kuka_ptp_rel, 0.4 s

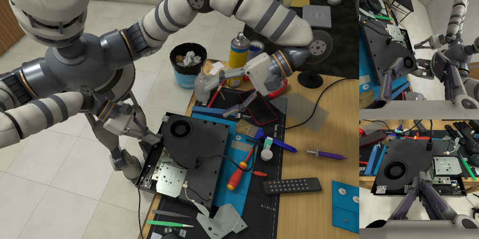R joints 140 10 74 138 45 63 103, 328 102 856, 53 54 -65, 71 -70 0, 0. L joints 164 23 -24 67 37 -115 100, 395 292 998, -25 -83 -50, -64 -25 73, 75. Torso joints 371. Camera 687 77 1440, -54 18 -82, 45 89 -10

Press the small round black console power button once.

R: PTP_REL {A1 -0.73, A2 -0.32, A3 -0.60, A4 0.03, A5 -1.12, A6 0.35, A7 0.44}
